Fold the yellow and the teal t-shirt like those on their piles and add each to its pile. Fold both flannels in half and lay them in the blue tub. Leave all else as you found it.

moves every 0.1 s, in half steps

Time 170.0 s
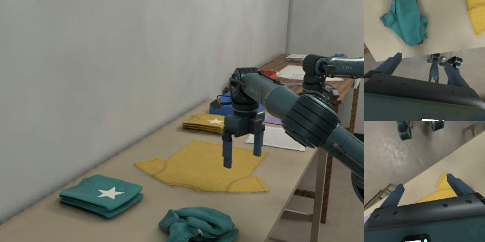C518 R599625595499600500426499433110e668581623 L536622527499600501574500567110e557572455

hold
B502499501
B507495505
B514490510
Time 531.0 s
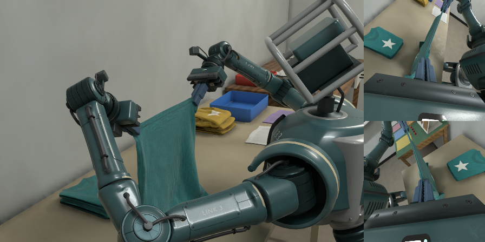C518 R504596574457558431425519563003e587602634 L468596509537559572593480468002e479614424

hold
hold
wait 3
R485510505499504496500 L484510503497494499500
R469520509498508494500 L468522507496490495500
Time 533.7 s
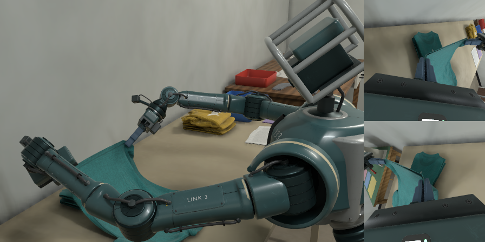C518 R450641601436565458488546588003e561613624 L414640536502564576581454536002e474621452

R462540532492526494500 L461540528499472492500
R464536529492530496500 L461538528501472491500
R465534529493530498500 L462534526501470491500
R467532528491530499500 L466532524501470491500
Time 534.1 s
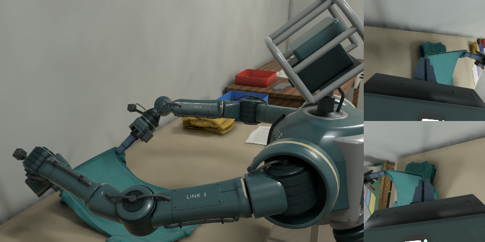C518 R443649607430564468507551586003e556615620 L406648542491564576569449552002e474623460

R469532527490528497500 L467532522502472493500
R470532523492528496500 L469534519502474493500
R470534523495528498500 L469534519502474493500
R469534521494526500500 L468534517502474495500
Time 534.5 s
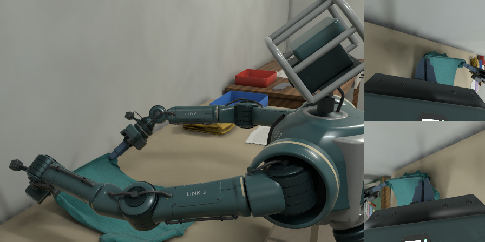C518 R436656612426564478524555580003e552617616 L399655547480563575555444562002e475624467

R472534518494524502500 L469534515503476497500
R475532515496520501500 L475534513503478497500
R485518512498514501500 L484520508
R496506506500506500500
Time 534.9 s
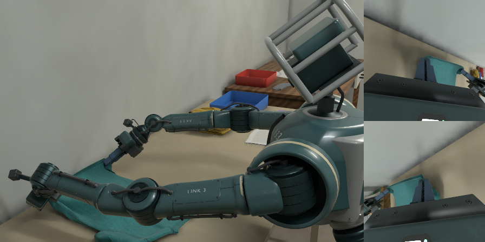C518 R432661614423563485533558575003e548620612 L395661550472562573547442567002e477624473

L497498497
hold
hold
hold
L501488502496500508500
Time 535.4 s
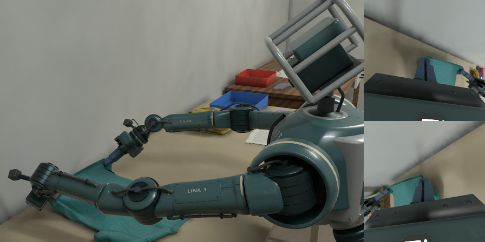C518 R432661614423563486533557575003e548620612 L395661550472563573547443567002e477624474

L504476507490504514500
L507472508487506517500
L508472512488508519500e495486480
L512476515486508522500
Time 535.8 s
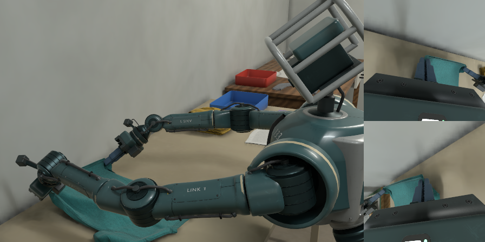C518 R432661614423563486533557575003e548620613 L397655552467565569557456569002e476623470

L513474519484508522500
L517476524482506521500
L520478527480506522500
L521482531478506522500
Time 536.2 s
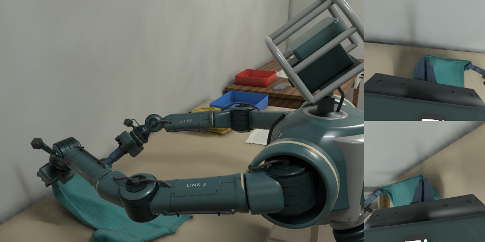C518 R432661614423563486533557575003e548619613 L401650557459568561566476571002e475620469

L522486533478508522500
L524490532478508522500
L524498532477508520500
L521506531477508520500
